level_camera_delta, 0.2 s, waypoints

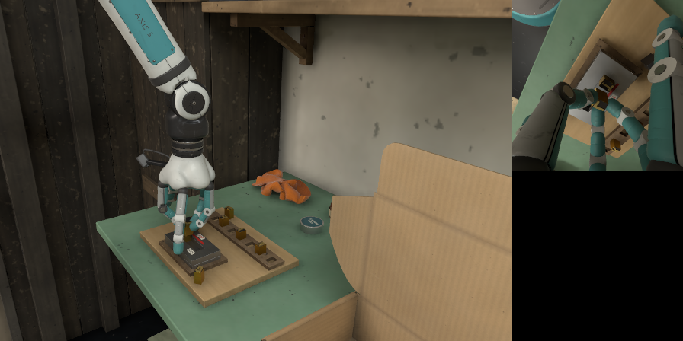R -131 398 722, -4 100 -2, 96 4 29, 12, tips 0 -12 145, 98 -32 141, 12 13 147, -7 11 145, -89 -29 145. Camera 478, 1 36 93, 100 -2 0

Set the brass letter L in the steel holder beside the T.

R499506501500500500488t501514492i502499498m485483486r510495495l500500500
